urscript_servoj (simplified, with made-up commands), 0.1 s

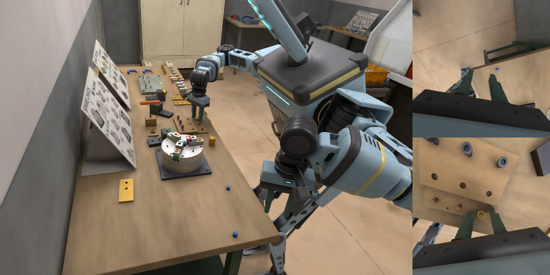R joints 103 78 -85 131 80 -84 22, 371 -346 24, 1 0 -100, 51 -86 1, 35. L joints 130 85 -84 120 -80 105 -83, 383 428 182, -1 0 -100, 87 -49 0, 36. Torso joints 382. Base. Camera 714 813 661, -28 -80 -53, -96 28 8
right: servoj([1.7940, 1.3665, -1.4830, 2.2879, 1.3983, -1.4659, 0.3918])
right: rq_move(173)
left: servoj([2.2675, 1.4752, -1.4602, 2.0880, -1.3955, 1.8273, -1.4512])
left: rq_move(172)
set_torso([0.382])
set_base([0.000, 0.000, 0.0000])

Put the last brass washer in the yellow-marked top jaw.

right: rq_move(215)
